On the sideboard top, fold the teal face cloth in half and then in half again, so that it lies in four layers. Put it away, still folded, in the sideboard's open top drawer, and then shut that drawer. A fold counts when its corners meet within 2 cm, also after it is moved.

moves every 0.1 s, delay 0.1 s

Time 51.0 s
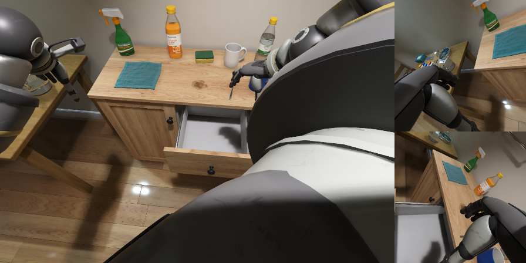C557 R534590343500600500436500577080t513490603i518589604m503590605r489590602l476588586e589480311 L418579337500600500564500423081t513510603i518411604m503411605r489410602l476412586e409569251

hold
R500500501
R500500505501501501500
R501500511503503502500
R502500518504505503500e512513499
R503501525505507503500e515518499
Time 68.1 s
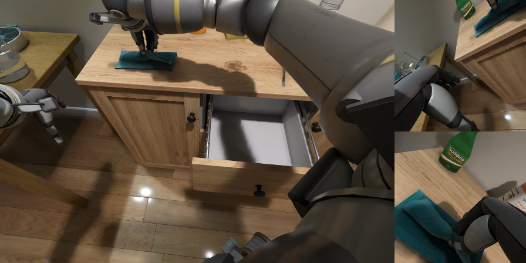C557 R458583386500600500506500600001t513526604i517540605m502538606r489538602l476540592e534539339 L425578309498600504537504407081t513510603i518411604m503411605r489410602l476412586e403570221

R499510498500501500500
R498510486
R498507483
R500505488
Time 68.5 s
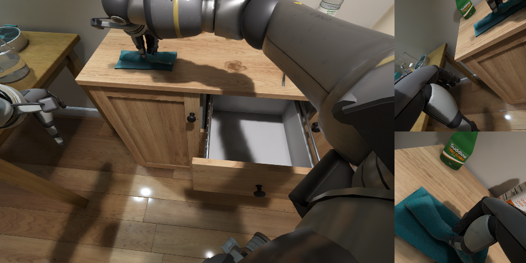C557 R457587384500600500507500600001t513526604i517540605m502538606r489538602l476540592e533541339 L425578309498600504537504407081t513510603i518411604m503411605r489410602l476412586e403570221

R500502494
hold
hold
hold
R500497505
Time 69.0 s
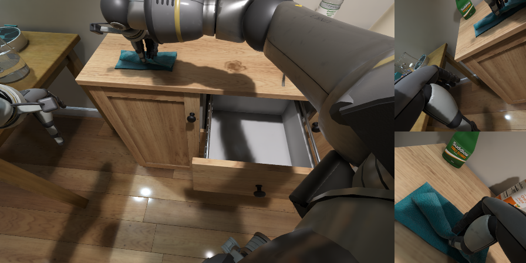C557 R457587382500600500507500600001t513526604i517540605m502538606r489538602l476540592e534542339 L425578309498600504537504407081t513510603i518411604m503411605r489410602l476412586e403570221

R500493512
R500487522
R501484531e491487501
R502487537
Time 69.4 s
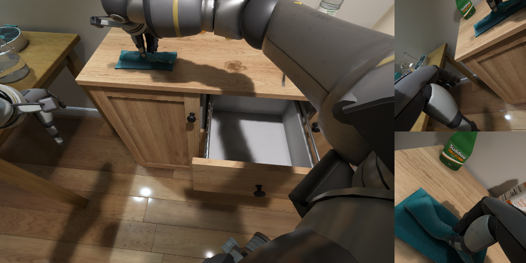C557 R458584387500600500507500600001t513526605i517540605m502538606r489538602l476540592e533540339 L425578309498600504537504407081t513510603i518411604m503411605r489410602l476412586e403570221

R502493540
R502502540
R501507533
R500510505
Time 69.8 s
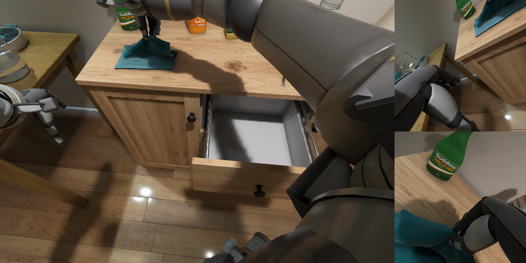C557 R458581403500600500507500600001t513526605i517540605m502538606r489538602l476540592e525537338 L425578308498600504537504407081t513510603i518411604m503411605r489410602l476412586e403570221

R499510476
R500509463
R499507462e520504503
R498506464
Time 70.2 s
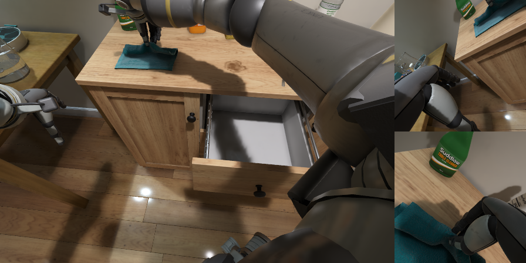C557 R458585398500600500507500600001t513526605i517540605m502538606r489538602l476540592e528539338 L425578308498600504537504407081t513510603i518411604m503411605r489410602l476412586e403570221

R498504468
R499503475
R499502482
R500501491
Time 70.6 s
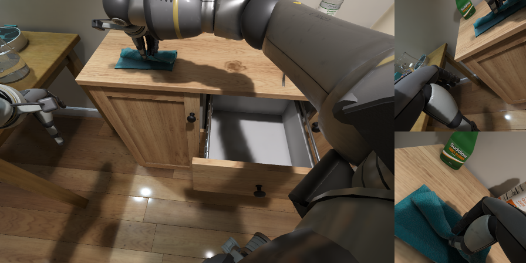C557 R457587384500600500507500600001t513526604i517540605m502538606r489538602l476540592e533541339 L425578308498600504537504407081t513510603i518411604m503411605r489410602l476412586e403570221

hold
hold
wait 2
R499500500
hold
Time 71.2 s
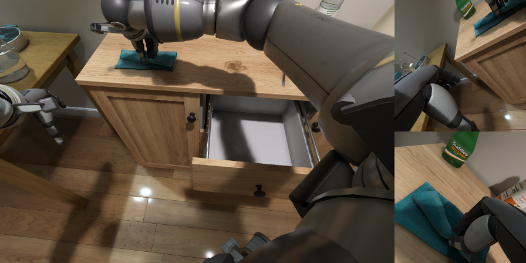C557 R458587382500600500507500600001t513526605i517540605m502538606r489538602l476540592e534541339 L425578308498600504537504407081t513510603i518411604m503411605r489410602l476412586e403570221

R499499500
hold
hold
hold
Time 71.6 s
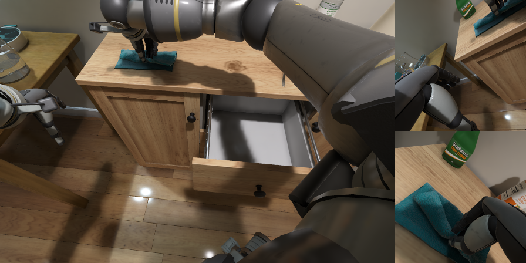C557 R457587382500600500507500600001t513526605i517540605m502538606r489538602l476540592e534541339 L425578308498600504537504407081t513510603i518411604m503411605r489410602l476412586e403570221

R500501500500499500500
Rt501516495m501496497
R500501499t501510497i500498499m501502499r499506501l499505501
R500500497t500499499i501512501m500514500r499513501l498516501
R500499497t500491500i501519501m500523501r499520501l500521500
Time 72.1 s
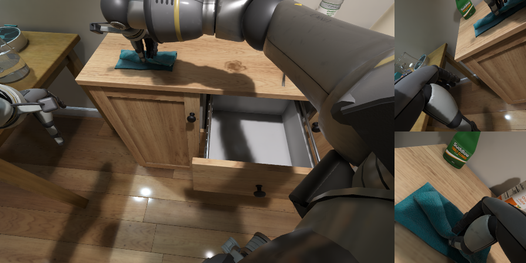C557 R457587382500600500506500600001t513526604i517541605m502539605r489539602l476541592e534541339 L425578308498600504537504407081t513510603i518411604m503411605r489410602l476412586e403570221

R500498497t499488501i500521500m501517500r500519500
R499498497t500491501m501513500r501511499
R499497497t500496500i500506499r501506499l501505499
R500491497i500501500m500503500
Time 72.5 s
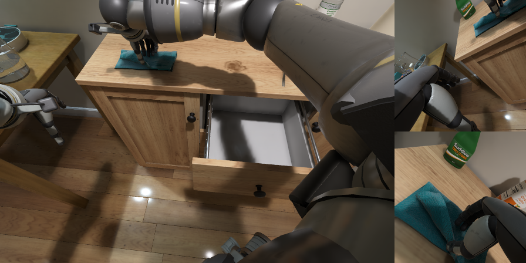C557 R457587381500600500506500600030t512517605i517561605m503559606r489560602l476561592e534541339 L425578308498600504537504407081t513510603i518411604m503411605r489410602l476412586e403570221

R500483497500499500500
R496480498500497500500
R493482499500494500500e498489501
R492488501500489500500e502491502
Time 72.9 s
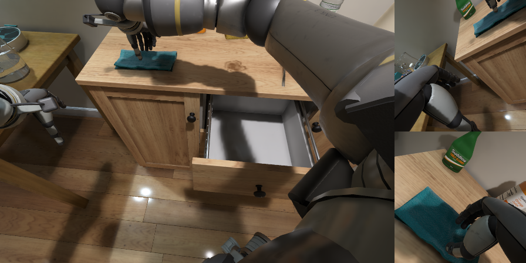C557 R456581379500600500504500600033t513516604i517562605m503562606r489563602l477564592e534539339 L425578309498600504537504407081t513510603i518411604m503411605r489410602l476412586e403570221

R494494502500484500500e506495502
R494500502500482500500
R493500503500482500500
R493501503500482500500
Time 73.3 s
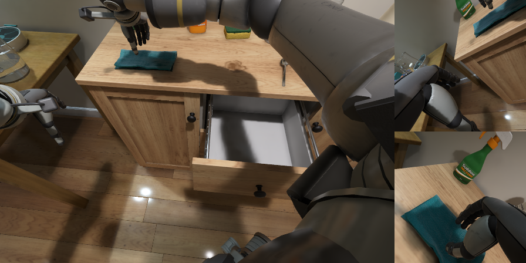C557 R453577380500600500483500599033t513516604i517562605m503562606r489563602l477564591e536536340 L425578308498600504537504407081t513510603i518411604m503411605r489410602l476412586e403570221

R492502503500482500500
R491502504500482500500
R491502504500482500500
R491503503500481500500
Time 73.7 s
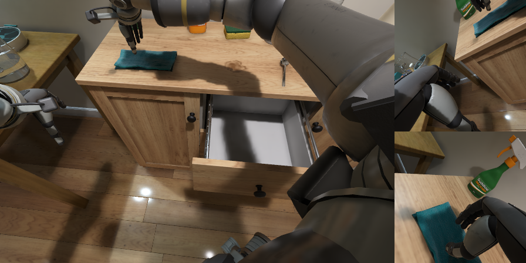C557 R450578381500600500458500591033t513516604i517562605m503562606r489563602l477564591e537537340 L425578308498600504537504407081t513510603i518411604m503411605r489410602l476412586e403570221

R491503503500482500500
R491503503500482500500
R491503504500482500500e496498500
R492502504500482500500
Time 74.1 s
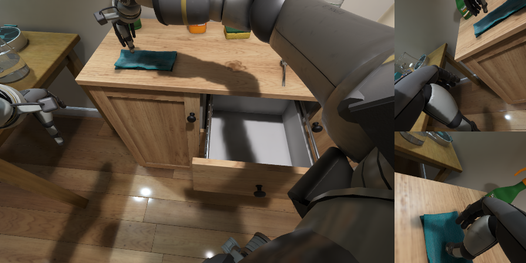C557 R446579383500600500435500576033t513516604i517562605m503562606r489563602l477564591e536538340 L425578308498600504537504407081t513510603i518411604m503411605r489410602l476412586e403570221

R492502504500482501500
R491503503500482501500
R491503503500482500500
R491502503500481500500
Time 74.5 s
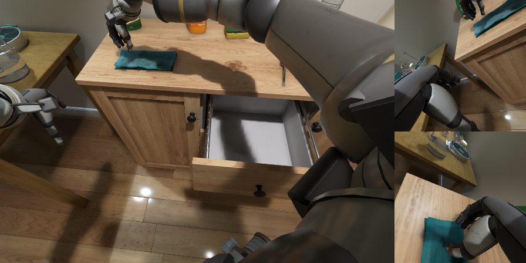C557 R442580384499600500417500555033t513516604i517562605m503562606r489563602l477564591e534538339 L425578308498600504537504407081t513510603i518411604m503411605r489410602l476412586e403570221

R491502504500481500500
R491503504500482500500
R491503504501482499500
R492502503501483499500
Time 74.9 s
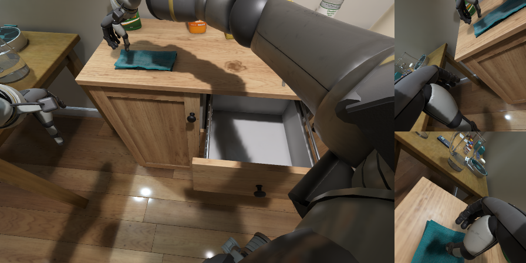C557 R438581386500600499405500531033t513516604i517562605m503562606r489563602l477564591e526539338 L425578308498600504537504407081t513510603i518411604m503411605r489410602l476412586e403570221

R493501503500485500500
R495502502500489500500
R497501501500493500500
R498500501500496500500
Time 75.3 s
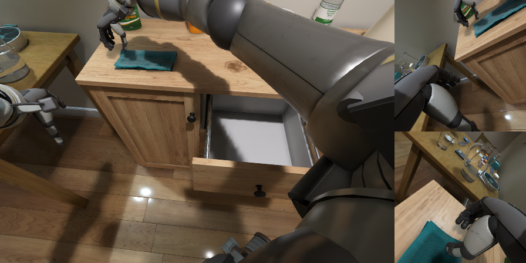C557 R435582387500600500400500510033t513516604i517562605m503562606r489563602l477564591e516539335 L426578308498600504537504407081t513510603i518411604m503411605r489410602l476412586e403570221

hold
hold
hold
hold
hold
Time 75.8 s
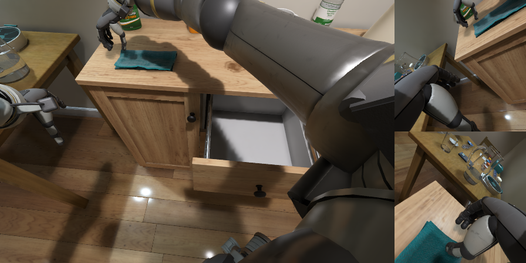C557 R435582387500600500400500506033t513516604i517562605m503562606r489563602l477564591e513538334 L425578308498600504537504407081t513510603i518411604m503411605r489410602l476412586e403570221

R502506500
R503512500
R503519500
R502521500
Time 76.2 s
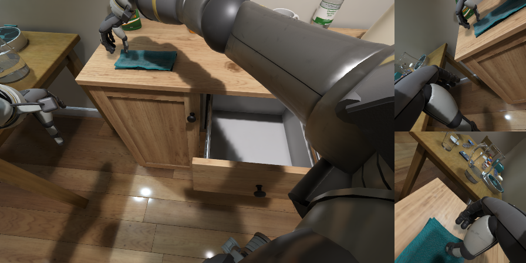C557 R436586387500600500400500506033t513516604i517562605m503562606r489563602l477564591e514540334 L425578308498600504537504407081t513510603i518411604m503411605r489410602l476412586e403570221

R501518500
R501511501t500502500i500498500m500498500r500499500l500498500
R502505500t500504500r500495500l500495500
R505503499t500508499i500496499m500497499r500494500l500494500
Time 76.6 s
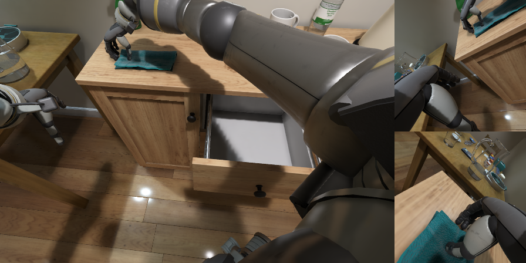C557 R436592387500600500400500506032t513517604i517561605m503562606r489562602l477563591e513543333 L425578308498600504537504407081t513510603i518411604m503411605r489410602l476412586e403570221

R506504500t500502500i500497500m500497500r500498500l500498500
R506503500t500503500i500495500m500495500r500497500l500497500
R505503500t499502500m500495500r500497500l500497500
R506503500t500501501i500495500m500495500r500495500l500495500
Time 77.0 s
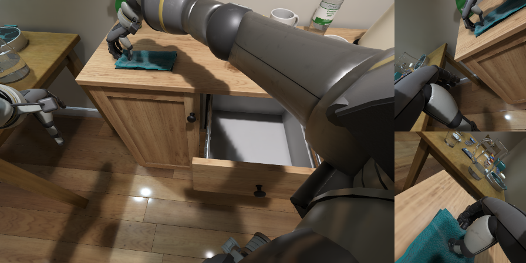C557 R438592387500600500400500506021t513524604i517557605m503557605r489557602l476559592e517544334 L425578308498600504537504407081t513510603i518411604m503411605r489410602l476412586e403570221

R507502500t500500501i500495500m500495500r500496500e511499503
R507502500t500500501r500497500
Rt500496501i500499500m500499500r500498500l501498500
R502503500500500500500t500503499i500497499m500498499r500495500l501495500
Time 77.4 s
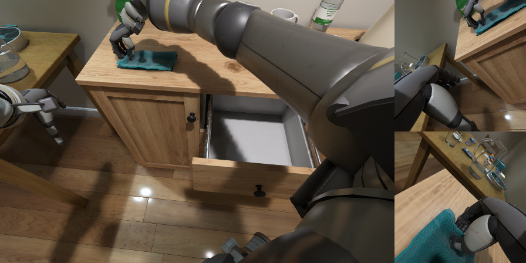C557 R441592387500600500400500506011t513528604i517552605m503552606r489553602l476554592e520544336 L425578308498600504537504407081t513510603i518411604m503411605r489410602l476412586e403570221

Rt501508498i500494498m500496499r500494500l500494500
Rt501511496i500492497m500495498
Rt501510497i500494498
R500499500t501509497i500494498r500498500l500499500
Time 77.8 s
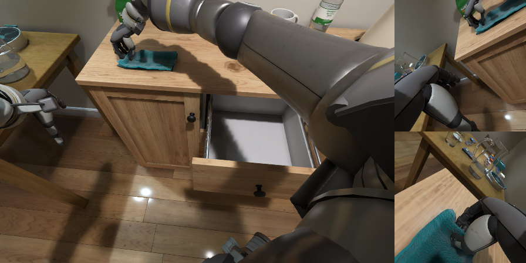C557 R441592387500600500400500506006t513531602i518549604m503550605r489547602l476549592e521544336 L425578308498600504537504407081t513510603i518411604m503411605r489410602l476412586e403570221

R500494500
R502486499
R506477499t500509497m501497499l500499500
R512471499
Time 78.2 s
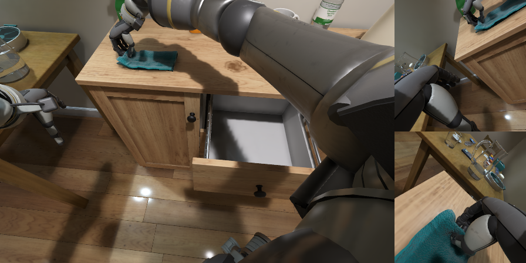C557 R442588387500600500400500506005t514532603i518549604m503550604r489546602l476548592e522543336 L426578308498600504537504407081t513510603i518411604m503411605r489410602l476412586e403570221

R518470499
R525474498i499493498m500496499r500499500
R532482498
R535495498l501499500
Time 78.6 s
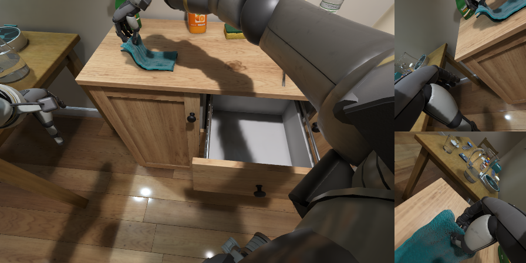C557 R450576386500600500400500506005t514532603i518549605m504549605r489545602l476547592e533539339 L425578308498600504537504407081t513510603i518411604m503411605r489410602l476412586e403570221

R533509498t501510497e536503500
R528518498
R522520498i500493498r500499500l500499500
R516518499m500496499
